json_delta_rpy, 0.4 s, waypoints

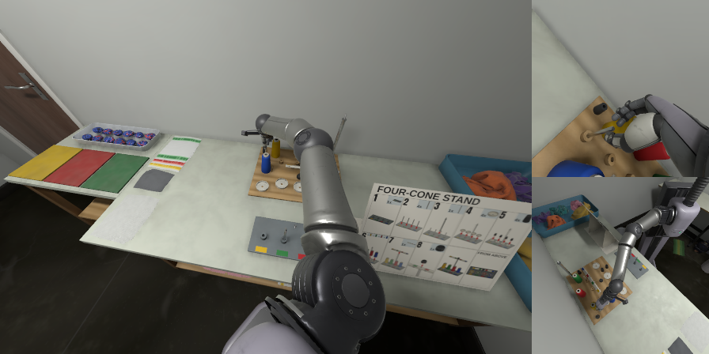R 583 -541 114, 0 0 -100, 57 -82 0, 19, tips 13 23 104, 20 55 105, 6 55 106, -8 34 55. Base. Head -45 49. Camera 106 -58 655, 46 -47 -75, -71 -70 0

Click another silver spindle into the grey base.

{"arm": {"position": {"x": 1.2, "y": -1.7, "z": -57.0}, "thumb": {"thumb_x": 0.0, "thumb_y": -0.5, "thumb_z": 0.1}, "index": {"index_x": 0.0, "index_y": 0.1, "index_z": 0.0}, "middle": {"middle_x": 0.0, "middle_y": -0.1, "middle_z": 0.0}, "ring": {"ring_x": 0.0, "ring_y": 0.0, "ring_z": 0.1}}, "base": {"forward": -0.2, "left": -0.1, "turn_left": 0.0}}
